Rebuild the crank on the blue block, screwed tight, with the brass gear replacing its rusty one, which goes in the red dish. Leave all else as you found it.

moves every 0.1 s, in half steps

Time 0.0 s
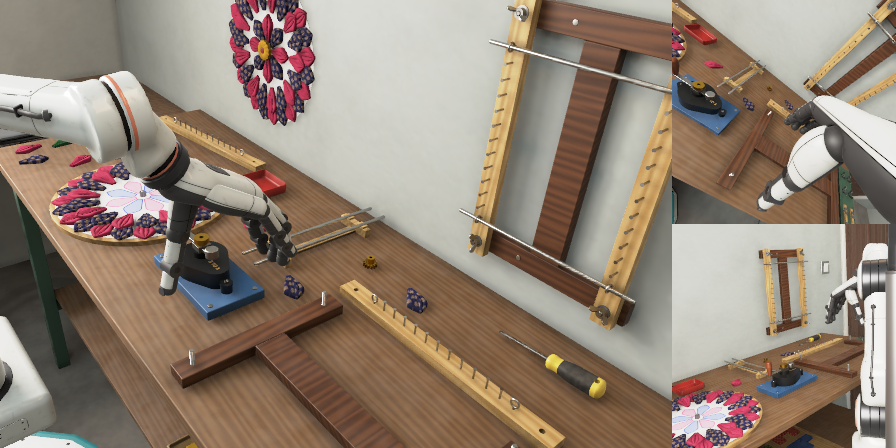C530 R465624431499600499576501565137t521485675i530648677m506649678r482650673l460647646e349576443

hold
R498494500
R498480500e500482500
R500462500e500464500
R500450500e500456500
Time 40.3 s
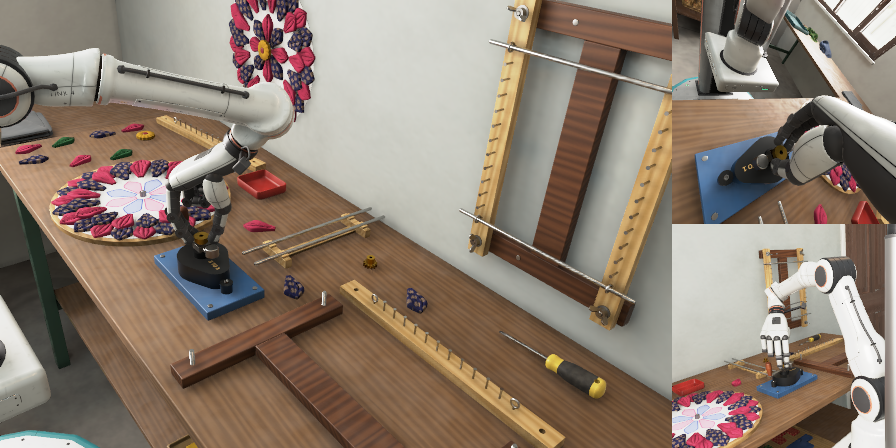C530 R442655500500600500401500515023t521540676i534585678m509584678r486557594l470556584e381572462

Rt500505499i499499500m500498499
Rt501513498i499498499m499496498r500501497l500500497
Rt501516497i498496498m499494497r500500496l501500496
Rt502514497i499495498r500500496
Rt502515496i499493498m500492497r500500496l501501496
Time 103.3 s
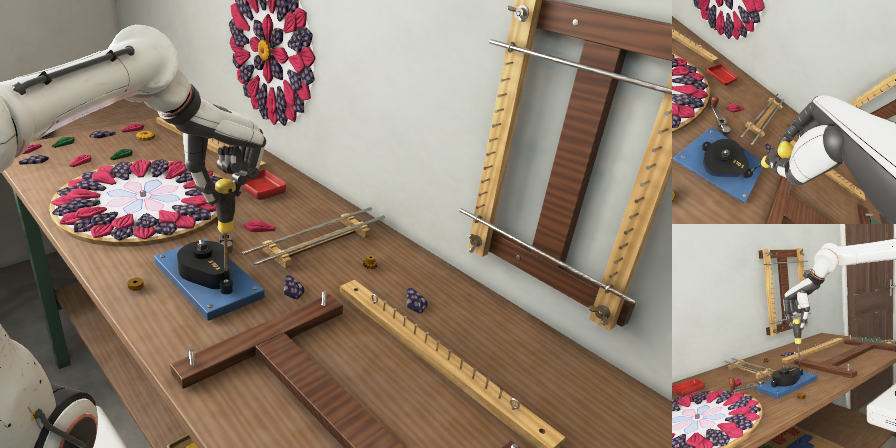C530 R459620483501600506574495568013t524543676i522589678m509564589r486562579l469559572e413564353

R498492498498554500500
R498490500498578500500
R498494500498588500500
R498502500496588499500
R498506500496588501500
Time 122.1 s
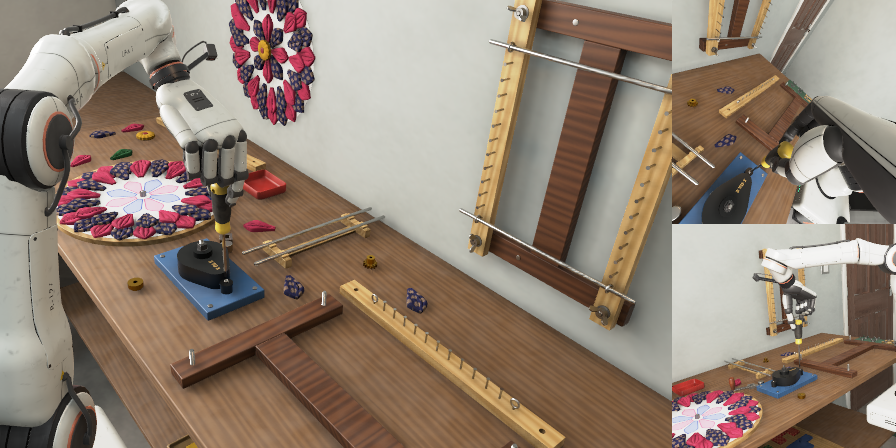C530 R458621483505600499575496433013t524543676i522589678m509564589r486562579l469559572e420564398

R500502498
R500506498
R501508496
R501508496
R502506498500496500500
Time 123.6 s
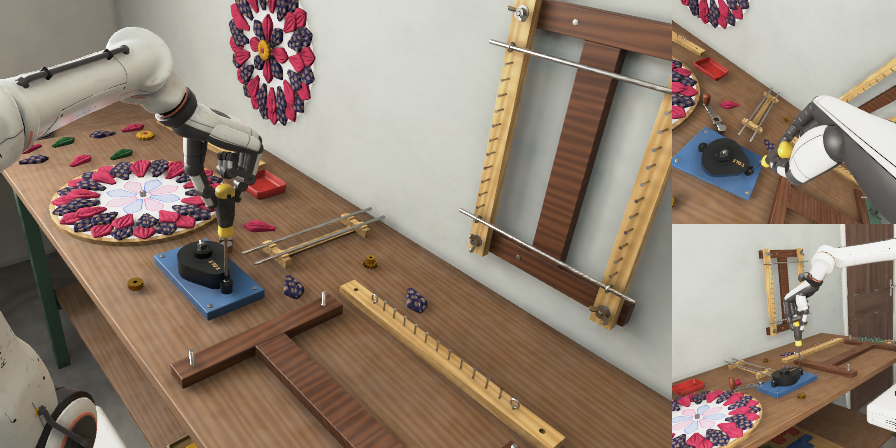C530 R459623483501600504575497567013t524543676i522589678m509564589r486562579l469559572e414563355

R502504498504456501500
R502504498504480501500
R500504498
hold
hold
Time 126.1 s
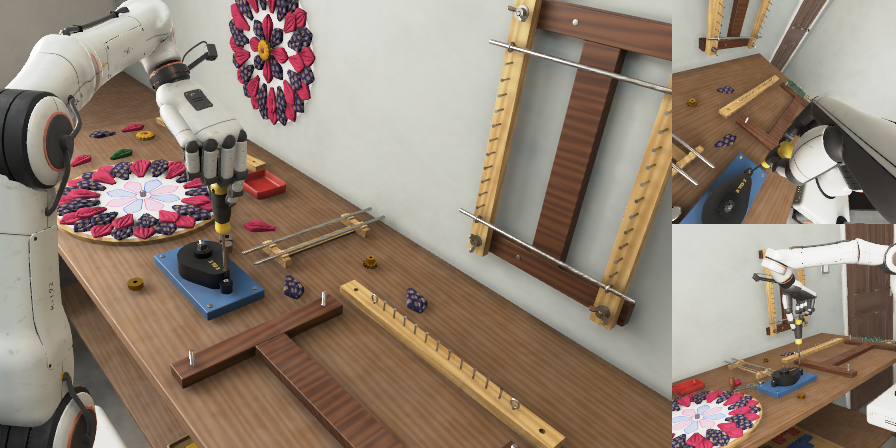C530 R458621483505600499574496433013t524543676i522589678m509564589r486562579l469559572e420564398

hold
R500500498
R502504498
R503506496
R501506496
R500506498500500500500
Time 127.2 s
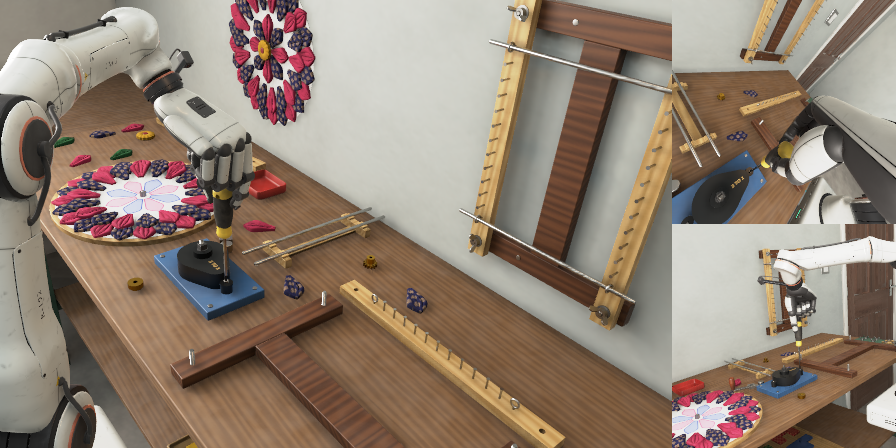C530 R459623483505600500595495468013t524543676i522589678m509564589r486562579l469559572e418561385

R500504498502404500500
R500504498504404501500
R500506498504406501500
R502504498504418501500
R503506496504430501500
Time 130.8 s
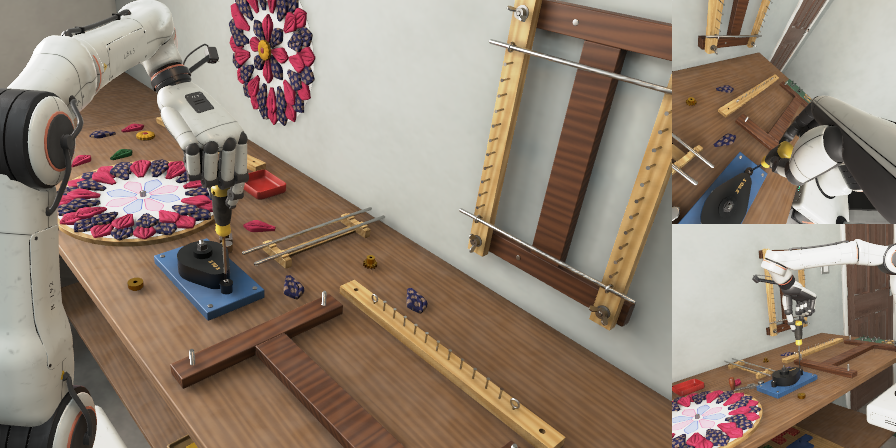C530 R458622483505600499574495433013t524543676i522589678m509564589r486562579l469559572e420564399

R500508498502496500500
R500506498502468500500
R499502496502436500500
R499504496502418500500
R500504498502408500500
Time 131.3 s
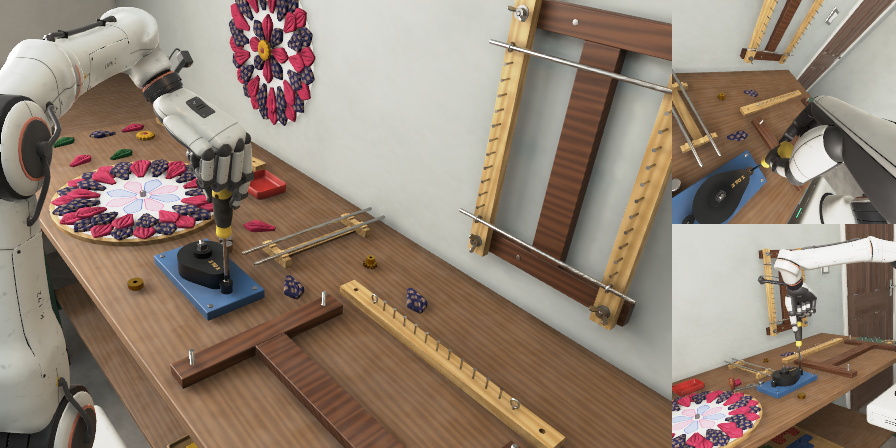C530 R458623483505600501595496468013t525543676i522589678m509564589r486562579l469559572e418561385

R502504498502406500500
R502504498504406501500
R500504498504406501500
R501504496504418501500
R503506496504428501500
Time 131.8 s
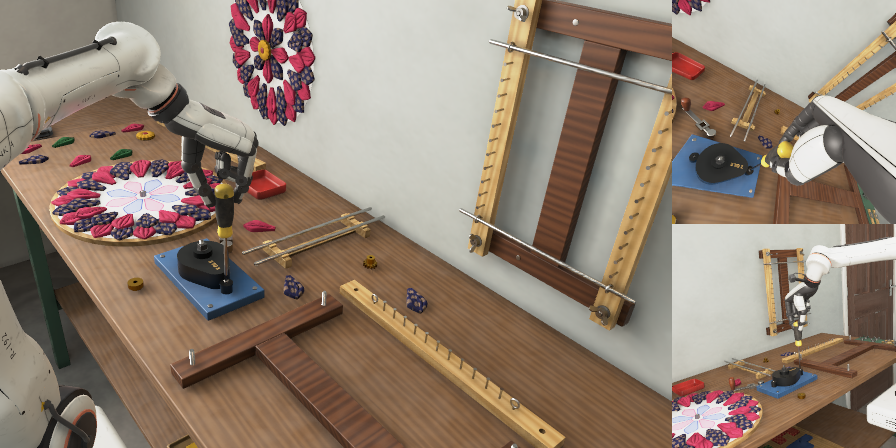C530 R459623483502600503586497550013t525543676i522589678m509564589r486562579l469559572e416562358

R502504498504436501500
R502504498504454501500
R502504498504478501500
Rt501536487
hold
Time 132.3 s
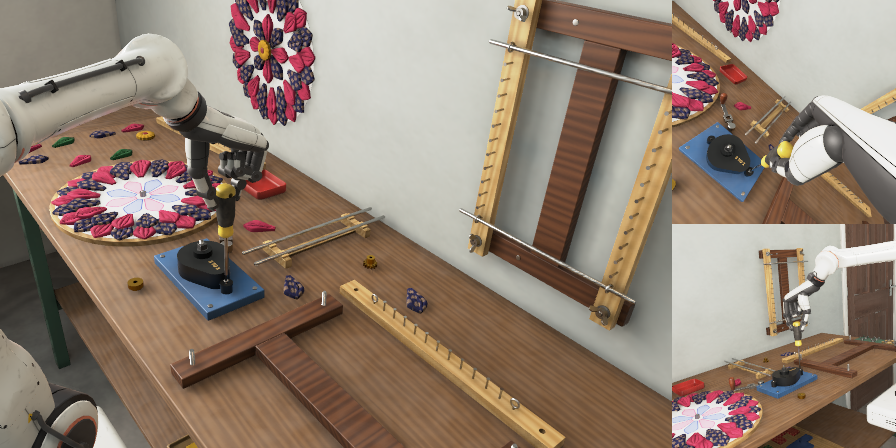C530 R459623483501600505564496576013t525543676i522589678m509564589r486562579l469559572e411564353

hold
R500498498500506500500
R500494498500510500500
R500486498500512500500
R500482498500512500500
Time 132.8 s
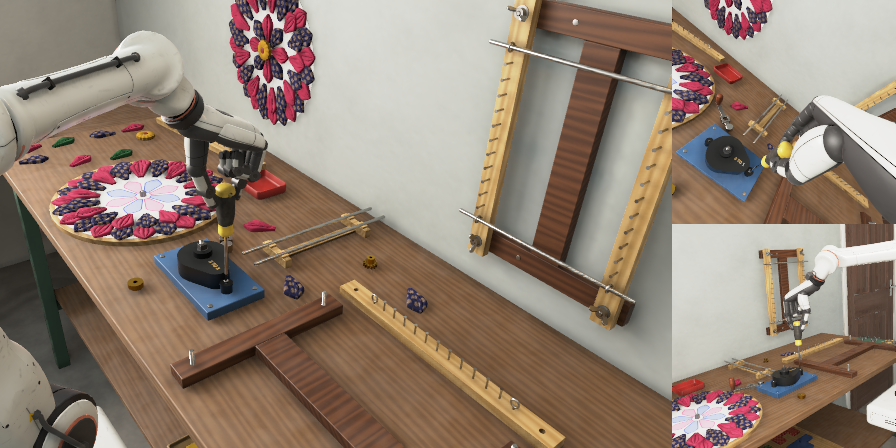C530 R459622483501600505569496572013t524543676i522589678m509564589r486562579l469559572e412564353

R500486498500518500500
R500490498498530500500
R498492498498554500500
R496492499498574500500
R496496499498584500500
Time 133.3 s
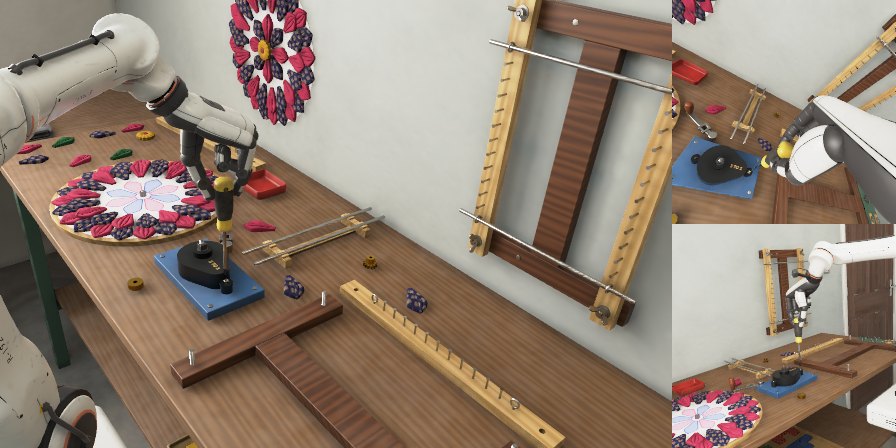C530 R459619483502600505589496546013t524543676i522589678m509564589r486562579l469559572e416562359

R498500500498588500500
R498504500496590499500
R498506500496588501500
R498508500496586501500
R500508500496584501500
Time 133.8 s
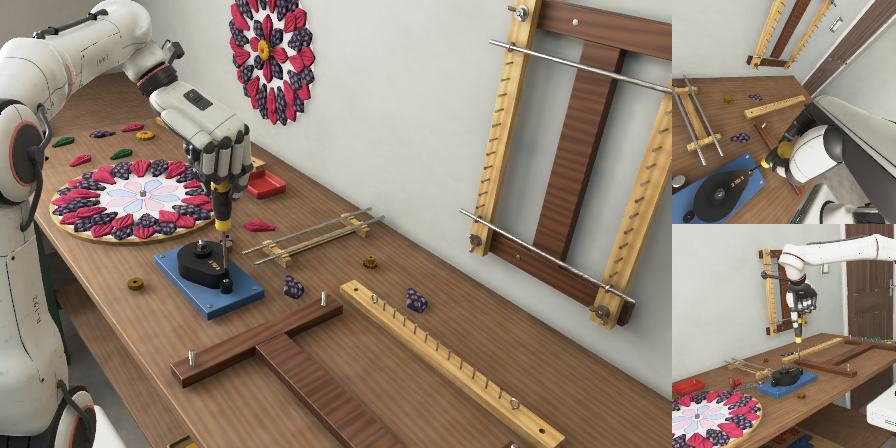C530 R458619483506600503591496459013t524543676i522589678m509564589r486562579l469559572e418562386

R500506500495562503500
R500506500495532503500
R500502498498512502500
hold
hold
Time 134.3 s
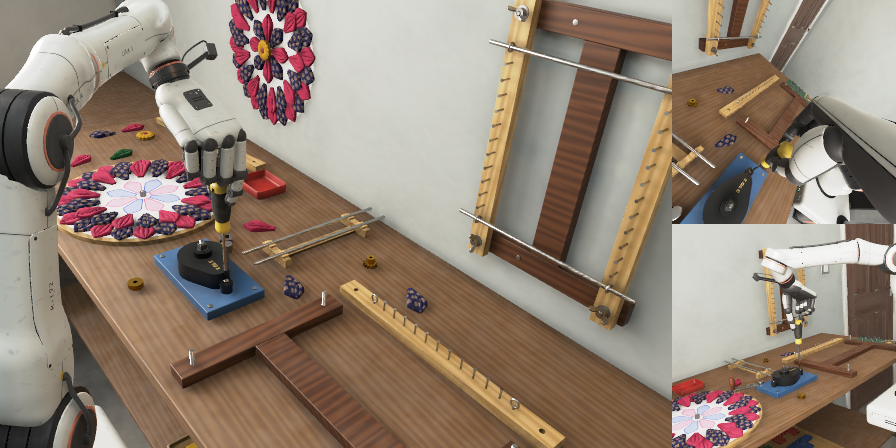C530 R458621483505600500574496433013t524543676i522589678m509564589r486562579l469559572e420564398

R503500496
R503504496
R501506496500500502500
R498506498
R500506498
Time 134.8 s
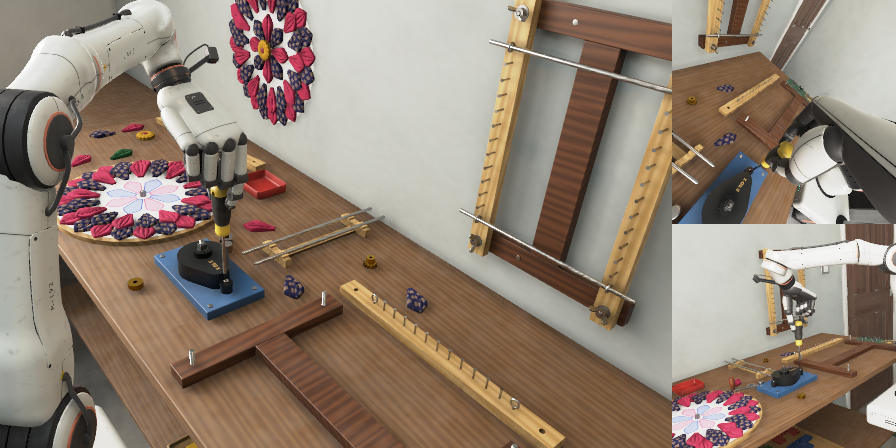C530 R458622483504600499574496433013t524543676i522589678m509564589r486562579l469559572e420564398

R500508498500494500500
R501508496500464500500
R501508496500434500500
R501510496502416500500
R500510498502408500500
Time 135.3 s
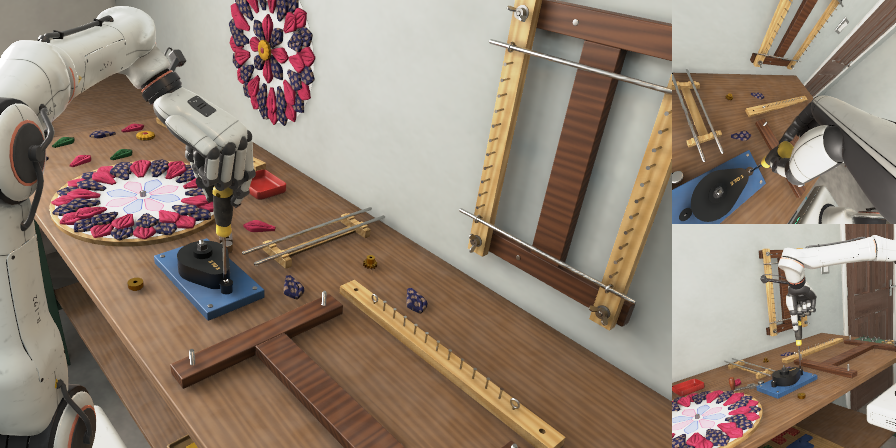C530 R459622483504600501597496478013t524543676i522589678m509564589r486562579l469559572e418561384

R500510498502404500500
R500510498502404500500
R500510498504406501500
R502510498504420501500
R502512498504432501500
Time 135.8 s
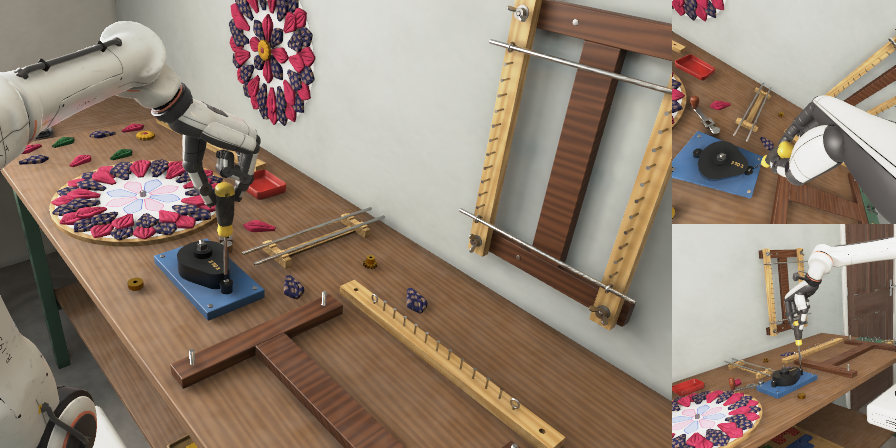C530 R459623483501600503582497557013t524543676i522589678m509564589r486562579l469559572e415563358

R502510498504436501500
R502510498504456501500
R502510498504482501500
R500510498502494500500
hold
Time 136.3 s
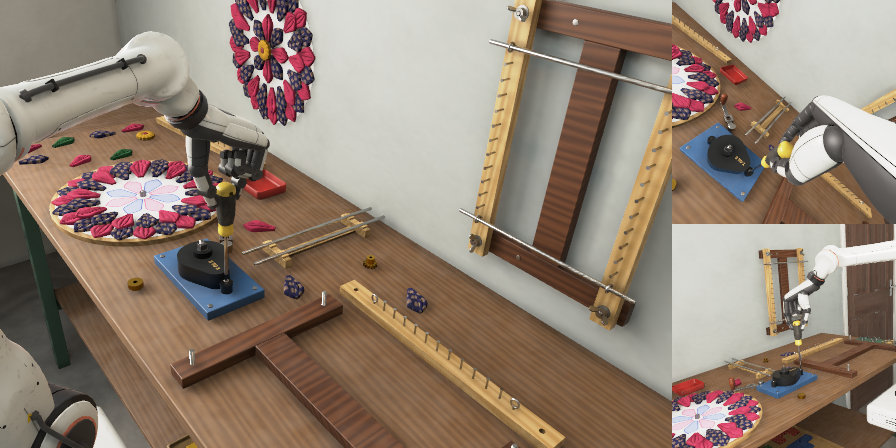C530 R459623483500600505564496577013t524543676i522589678m509564589r486562579l469559572e411564353

hold
R500504498500506500500
R500498498500512500500
R500490500500512500500
R500484500500512500500
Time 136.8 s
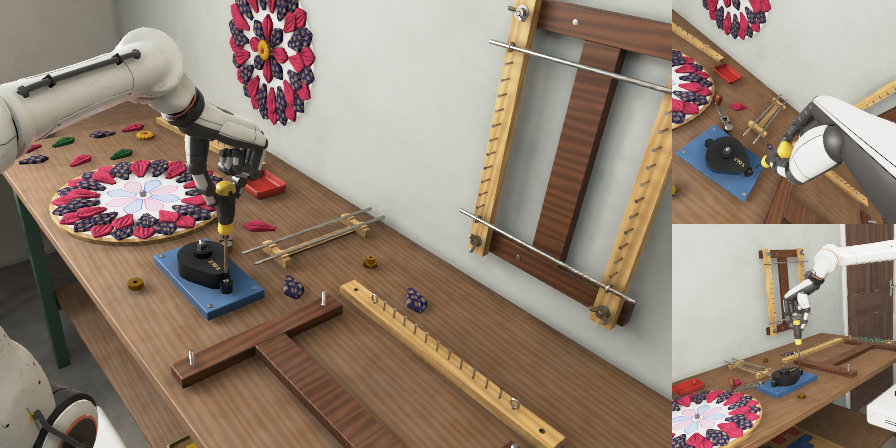C530 R459622483500600505569496572013t524543676i522589678m509564589r486562579l469559572e412564353

R498486498500520500500
R498490498498530500500
R498492498498552500500
R498492498498574500500
R498496500498586500500
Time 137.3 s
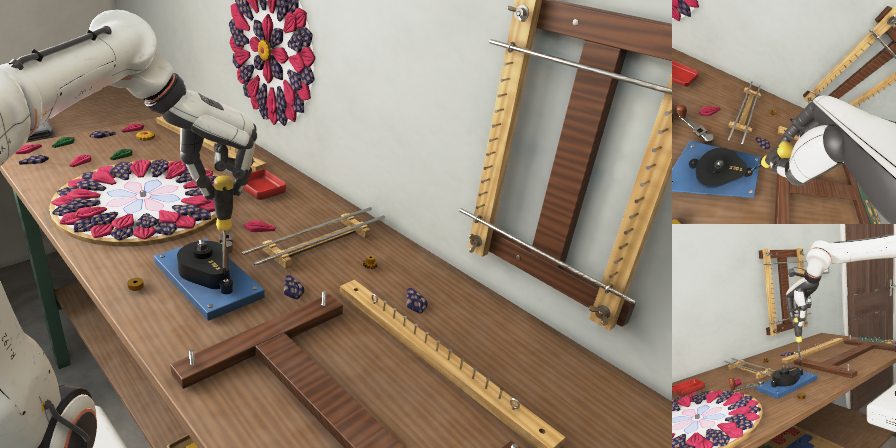C530 R459619483502600505595496532013t524543676i522589678m509564589r486562579l469559572e416562359

R498500500496588499500
R498504500496590499500
R498506500496588501500
R498508500496586501500
R498508500496584501500
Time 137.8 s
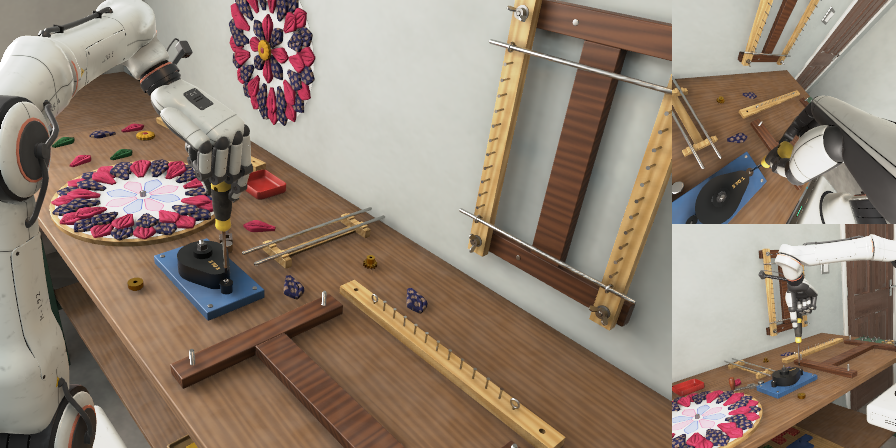C530 R458620483506600502587496451013t524543676i522589678m509564589r486562579l469559572e419562387

R500508500496560501500
R500506500495532503500
R500502498498512502500
hold
hold
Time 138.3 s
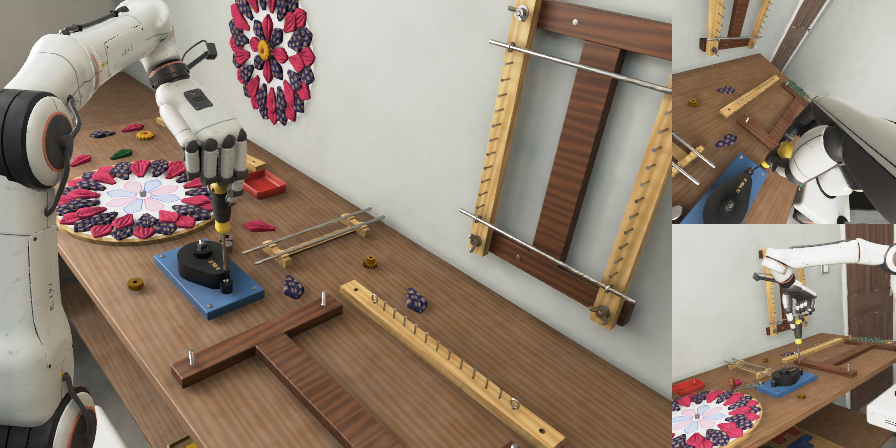C530 R458621483505600500574496433013t524543676i522589678m509564589r486562579l469559572e420564398

R501498496498500502500
hold
hold
R500500498
R500504498
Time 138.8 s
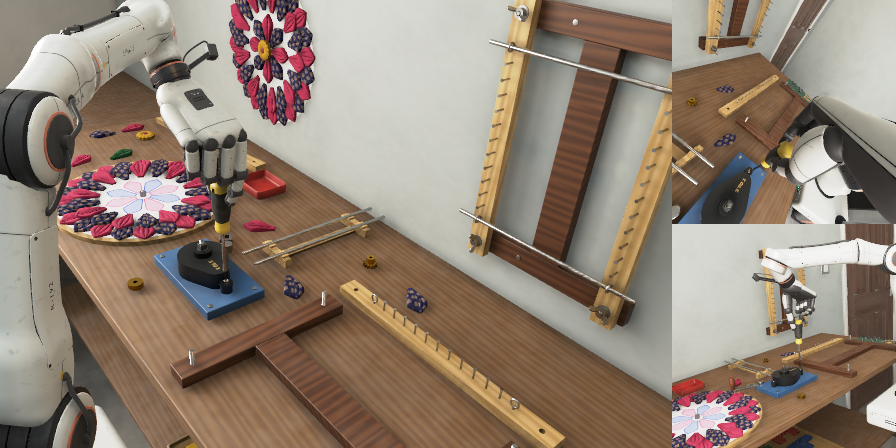C530 R458621483505600499574496433013t524543676i522589678m509564589r486562579l469559572e420564398

R500506498
R500506498
R501508496t501536486
R501508496502494498500
R500508498502466500500
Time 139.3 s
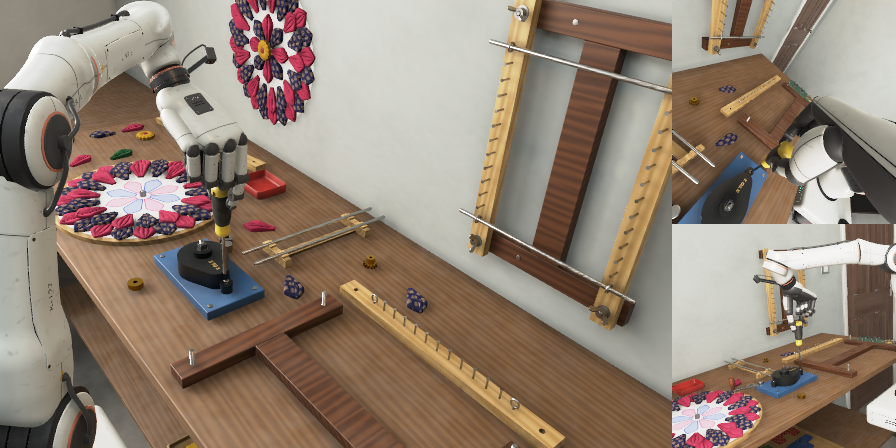C530 R458622483505600500578496437013t524543676i522589678m509564589r486562579l469559572e419564397

R500508498500434500500
R501508496500416500500
R500508498502408500500
R500508498502404500500
R501508496504404501500
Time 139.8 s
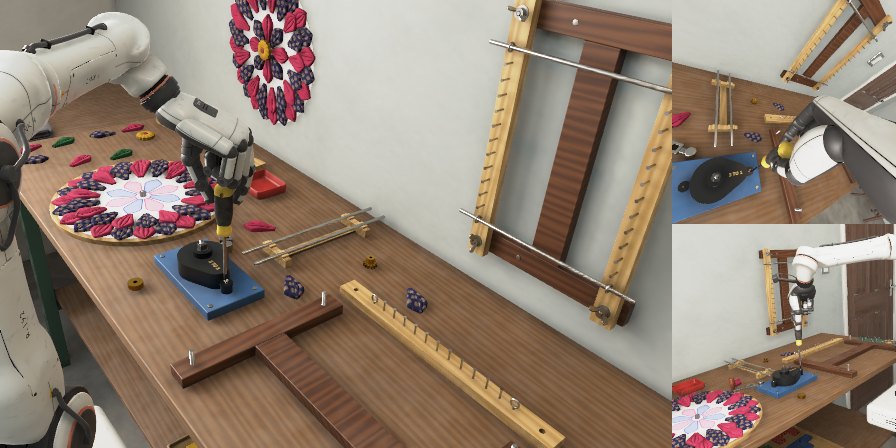C530 R459622483503600502599496514012t524543676i522589678m509564589r486562579l469559572e418561372

R502508498504406501500
R502508498504420501500
R502510498504430501500
R502510498504436501500
R502508498504456501500
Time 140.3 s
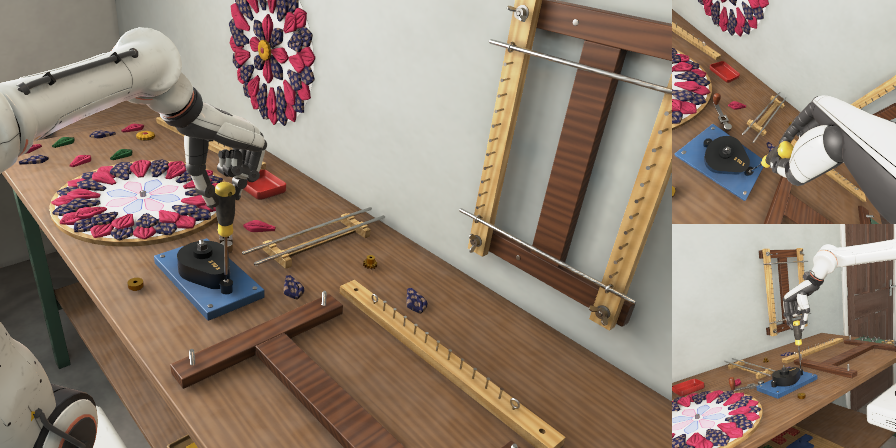C530 R459623483501600504568497574013t524543676i522589678m509564589r486562579l469559572e413563354

R502508498504480501500
hold
R500508498500500500500
hold
hold
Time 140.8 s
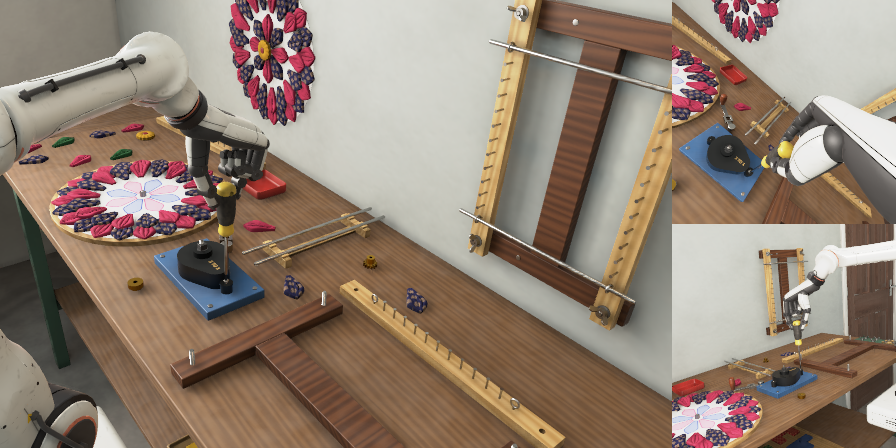C530 R459623483501600505564496577012t524543676i522589678m509564589r486562579l469559572e411564353

R500502498500506500500
R498496498500512500500
R500490498500512500500
R500484498500512500500
R500486498500518500500
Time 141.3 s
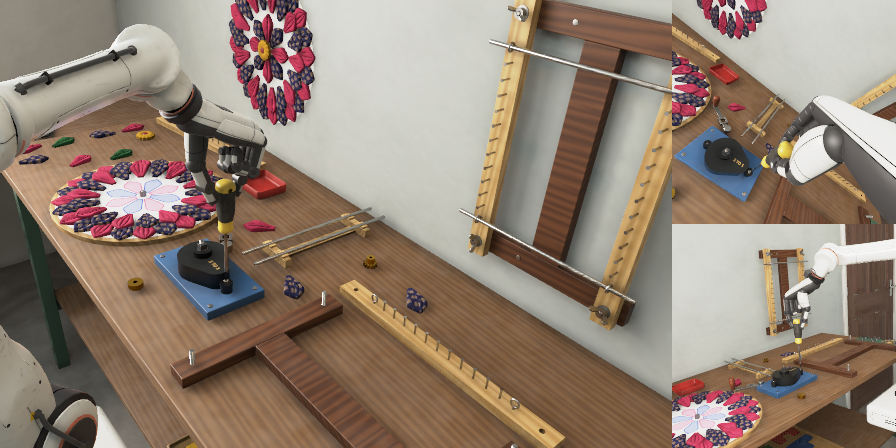C530 R459620483501600505572496569013t523543676i522589678m509564589r486562579l469559572e412564353

R498490498500530500500
R498492500498552500500
R498492500498574500500
R498496500498584500500
R496500499496588501500
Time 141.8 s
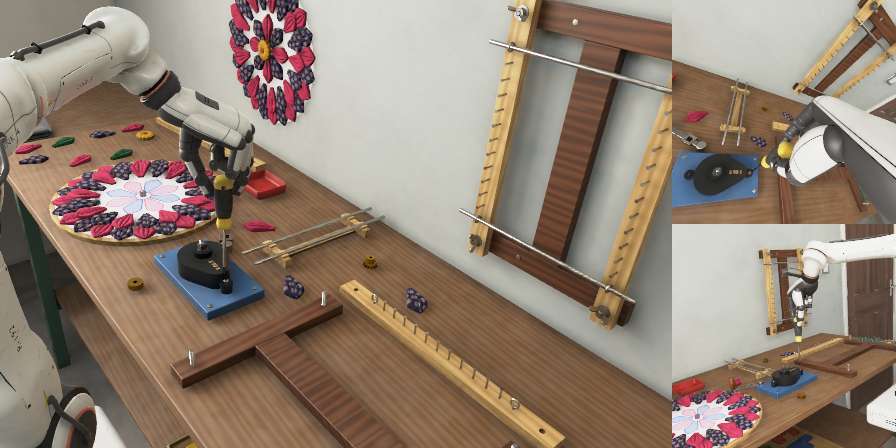C530 R459619483504600505599496516013t523543676i522589678m509564589r486562579l469559572e417562363

R498504500496588501500
R498508500496590501500
R498508500496588501500
R498508500496584501500
R500506500496560501500
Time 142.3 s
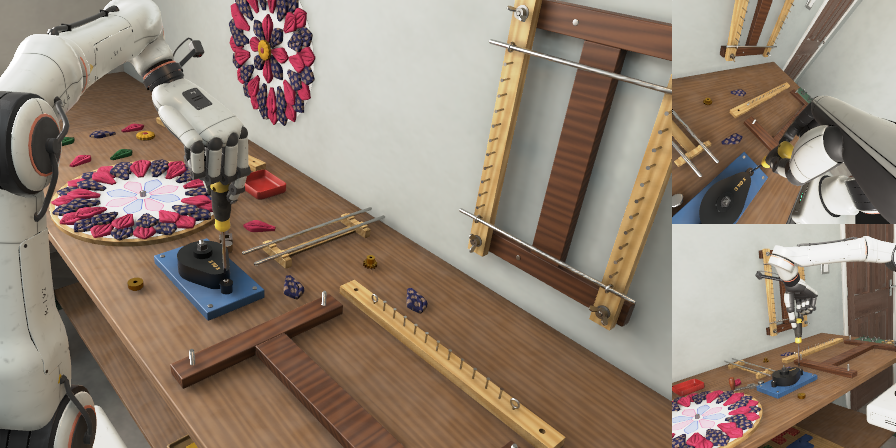C530 R458620483506600502580496440013t523543676i522589678m509564589r486562579l469559572e419563392

R500506500496532501500
R501502496496512501500
hold
hold
hold
R502500498
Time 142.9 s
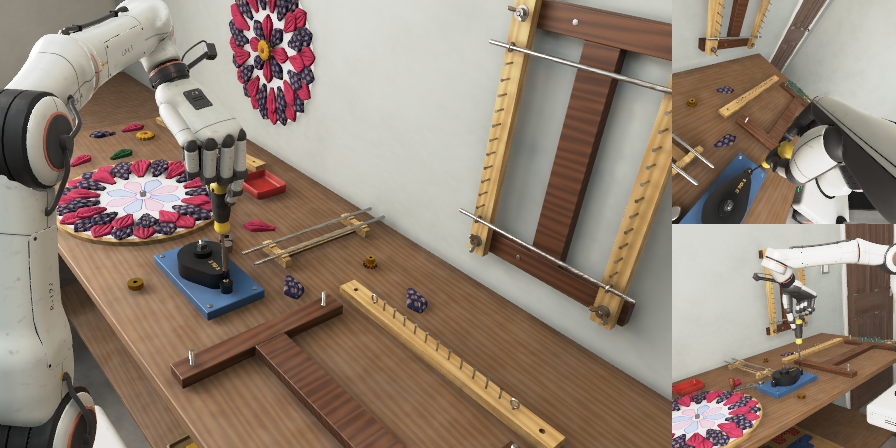C530 R458621483505600499574496433013t523543676i522589678m509564589r486562579l469559572e420564398

R502504500
R500506500
R498506498
R501508496500500498500
R501508496500496498500
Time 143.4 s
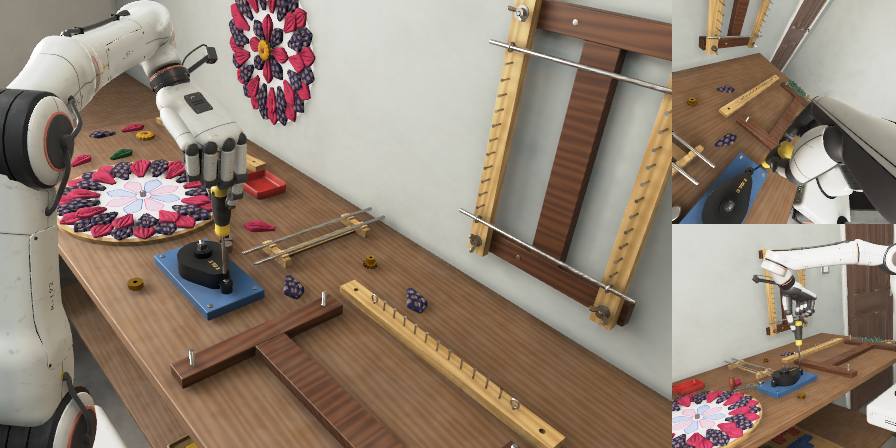C530 R458622483506600499574495433013t523543676i522589678m509564589r486562579l469559572e420564398

R500506498500466500500
R500508498500436500500
R501508496500420500500
R501508496502412500500
R500508498502408500500
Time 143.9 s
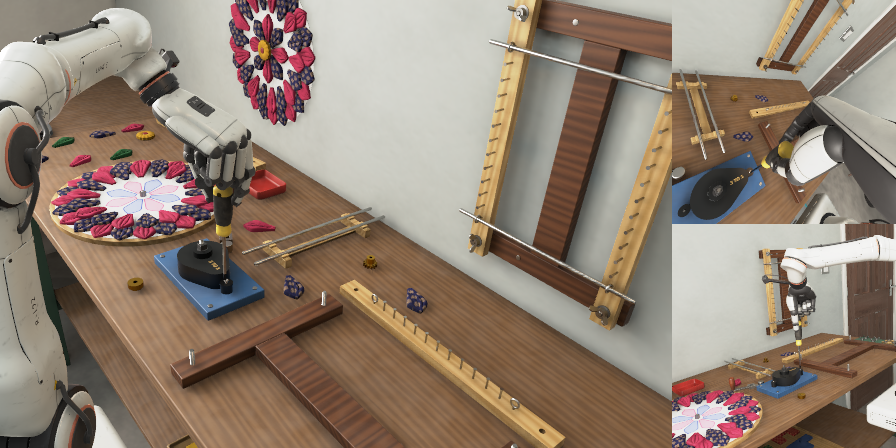C530 R458622483505600502599495484012t523543676i522589678m509564589r486562579l469559572e418561379

R501508496502406500500
R500508498504406501500
R503508496504416501500
R503508496504428501500
R502508498504436501500
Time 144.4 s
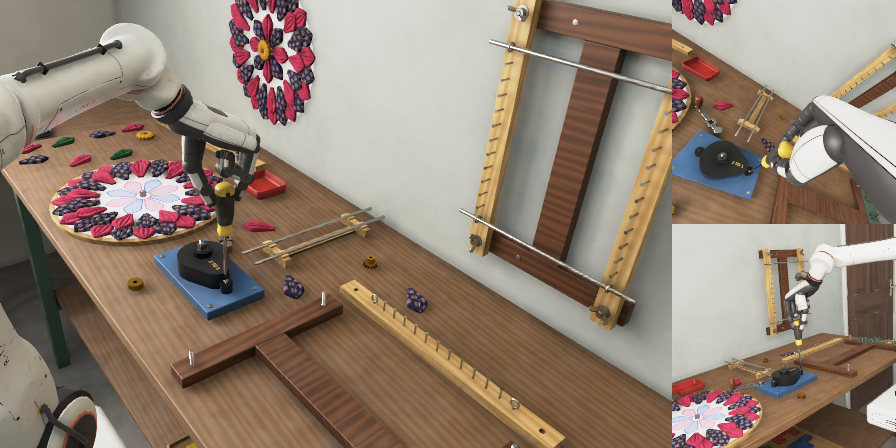C530 R459622483502600504580496560012t523543676i522589678m509564589r486562579l469559572e414563355

R502508498504454501500
R502508498504476501500
hold
hold
hold
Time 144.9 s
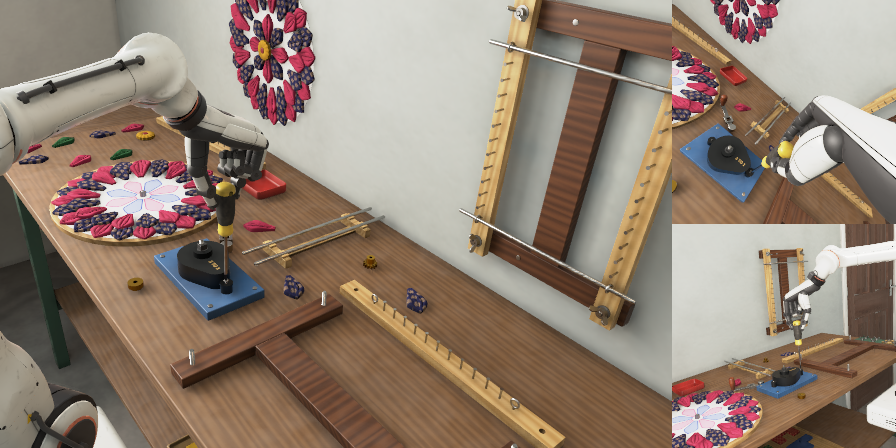C530 R459623483500600506564495576012t523543676i522589678m509564589r486562579l469559572e411564352

R500502498500506500500
R500496498500510500500
R500490498500512500500
R500484498500512500500
R498484500500518500500
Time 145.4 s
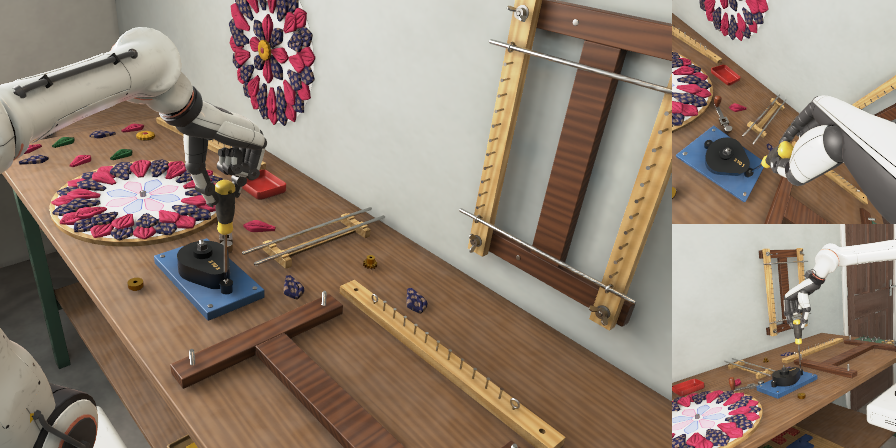C530 R459621483501600506571495571013t523543676i522589678m509564589r486562579l469559572e412564352

R498490500498530500500
R498494498498552500500
R498494500498574500500
R498496500498586500500
R498500502496588499500
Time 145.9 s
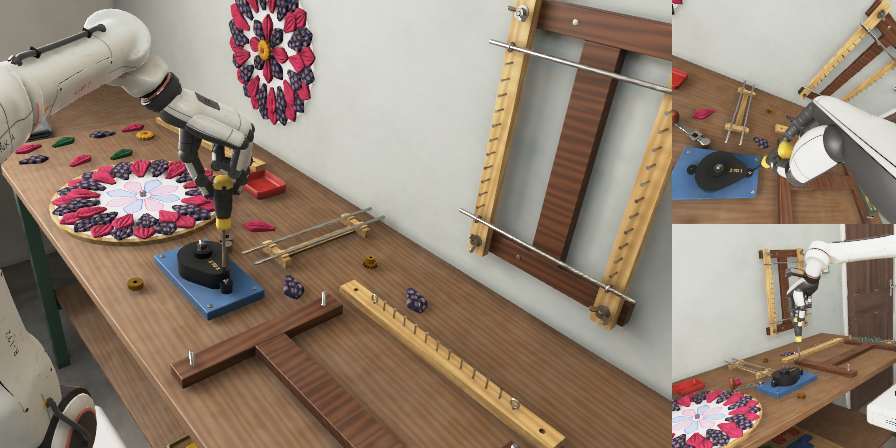C530 R458619483503600506597495523013t523543676i522589678m509564589r486562579l469559572e417562363

R498504500496588499500
R498506500496588501500t503536487
R500508500496586501500
R500508500494582501500
R500506500496560501500
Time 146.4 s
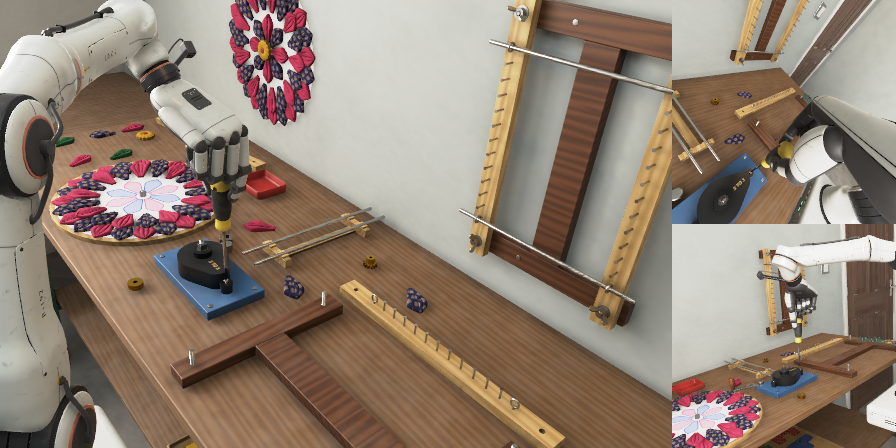C530 R458620483507600501584495446013t523543676i522589678m509564589r486562579l469559572e419563392

R500506500498534502500
R500502498498514502500
hold
R501500496498500502500
hold
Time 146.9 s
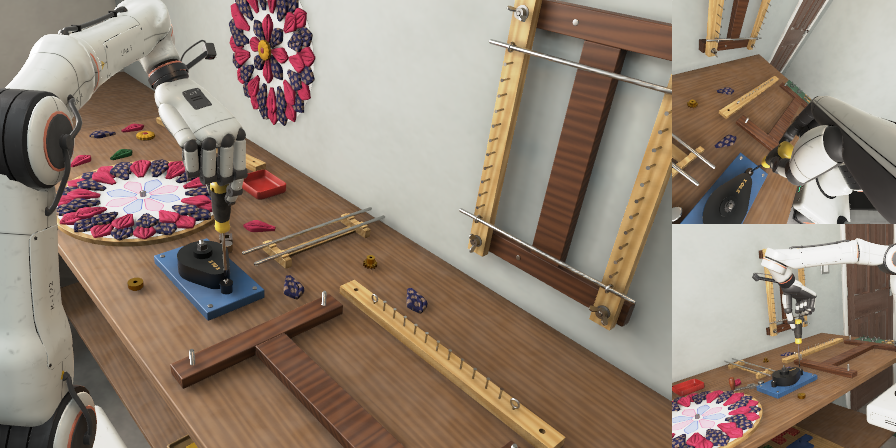C530 R458620483506600499574495433013t523543676i522589678m509564589r486562579l469559572e419564399

hold
R500500498
R502502498
R502504498
R500506498
